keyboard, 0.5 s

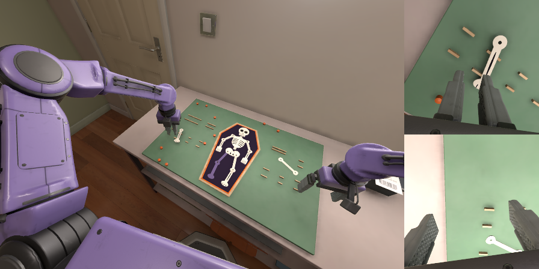R 390 512 172, 0 100 0, -96 0 28, 94. L -144 544 472, -1 100 0, 100 1 -9, 22. Base. Head 16 50. Camera 1410, 0 77 64, 100 0 0

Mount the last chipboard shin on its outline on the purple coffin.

L> d18 f11 w12 e4
